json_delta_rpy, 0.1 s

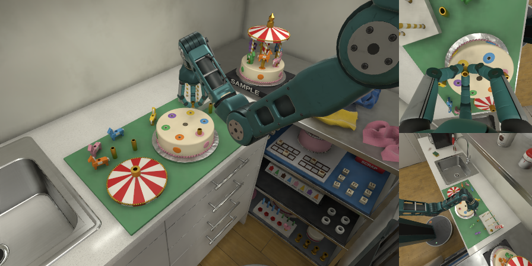R 569 -124 127, -1 0 -100, -71 71 0, 11, tips 0 -14 152, 12 7 152, -12 7 152. Base. Camera 30 408 654, 51 -55 -66, -71 -70 2

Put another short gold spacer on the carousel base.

{"arm": {"position": {"x": 1.3, "y": 1.0, "z": -3.8}, "rotation": {"roll": -0.1, "pitch": -0.1, "yaw": 0.2}, "grip": 0.00}}
